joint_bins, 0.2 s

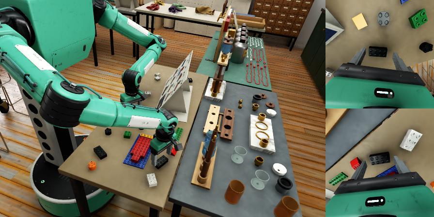R joints 80 19 -114 76 87 -62 -99, 634 -99 761, 0 -1 -100, -36 -93 1, 82. L joints 53 37 -92 122 -128 86 56, 371 110 773, -1 0 -100, -51 -86 0, 82. Torso joints 664. Base. Camera 824 -685 1475, -27 76 -59, 92 38 8

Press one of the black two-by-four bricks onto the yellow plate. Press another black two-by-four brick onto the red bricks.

128 128 128 128 128 128 128 191 122 131 128 129 121 125 139 190 128 128 128 128
